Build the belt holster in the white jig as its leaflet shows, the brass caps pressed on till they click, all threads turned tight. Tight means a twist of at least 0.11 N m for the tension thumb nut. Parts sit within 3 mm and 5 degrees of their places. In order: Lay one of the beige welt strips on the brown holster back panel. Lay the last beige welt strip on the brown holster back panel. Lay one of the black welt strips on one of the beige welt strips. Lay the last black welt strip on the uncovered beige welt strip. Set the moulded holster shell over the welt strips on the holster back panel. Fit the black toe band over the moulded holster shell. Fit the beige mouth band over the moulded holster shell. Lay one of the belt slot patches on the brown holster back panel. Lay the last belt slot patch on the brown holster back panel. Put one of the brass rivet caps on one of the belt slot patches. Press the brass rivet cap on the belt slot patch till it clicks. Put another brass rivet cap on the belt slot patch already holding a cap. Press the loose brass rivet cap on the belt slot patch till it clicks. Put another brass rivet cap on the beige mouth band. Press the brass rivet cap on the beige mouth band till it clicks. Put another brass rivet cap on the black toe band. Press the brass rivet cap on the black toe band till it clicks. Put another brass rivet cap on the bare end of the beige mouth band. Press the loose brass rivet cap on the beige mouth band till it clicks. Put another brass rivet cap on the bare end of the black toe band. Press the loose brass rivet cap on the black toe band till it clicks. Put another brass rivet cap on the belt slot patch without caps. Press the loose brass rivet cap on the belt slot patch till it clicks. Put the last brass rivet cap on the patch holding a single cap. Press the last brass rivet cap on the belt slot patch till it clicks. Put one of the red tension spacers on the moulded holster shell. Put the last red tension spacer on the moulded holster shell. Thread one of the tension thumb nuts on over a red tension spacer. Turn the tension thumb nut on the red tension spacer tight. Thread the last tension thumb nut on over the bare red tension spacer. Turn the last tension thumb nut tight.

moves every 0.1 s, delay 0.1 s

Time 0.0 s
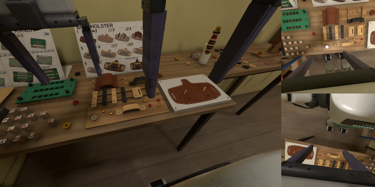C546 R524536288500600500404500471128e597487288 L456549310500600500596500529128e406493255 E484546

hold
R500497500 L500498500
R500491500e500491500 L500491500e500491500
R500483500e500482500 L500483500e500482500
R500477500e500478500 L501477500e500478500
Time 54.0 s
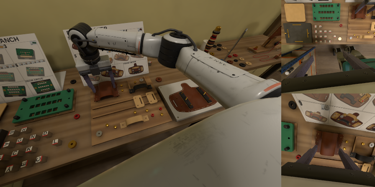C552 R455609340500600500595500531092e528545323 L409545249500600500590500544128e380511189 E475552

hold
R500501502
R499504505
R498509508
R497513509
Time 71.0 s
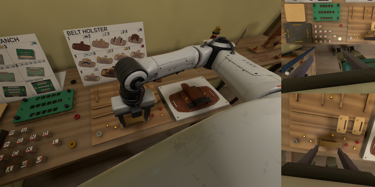C552 R498611296500600500595500531084e564551329 L409545249500600500590500544128e380512189 E475552

hold
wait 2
R499502502500500500512
R499505505
R498509508
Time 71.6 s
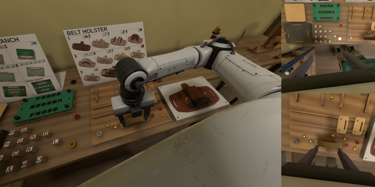C552 R497611296500600500595500531084e565551329 L409545249500600500590500544128e380512189 E475552

R497513509
R497516507
R499516504
R500511500
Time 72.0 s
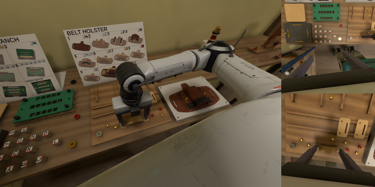C552 R496617299500600500595500531096e565554329 L409545249500600500590500544128e380512189 E475552

R500505500
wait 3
R500500500500500500460
R500500500500500500460
R500500500500500500460
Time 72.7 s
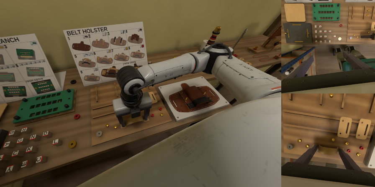C552 R496620300500600500595500531096e566555328 L409545249500600500590500544128e380512189 E475552

hold
R500500500500500500460
R500500500500500500490
R500497500500500500490
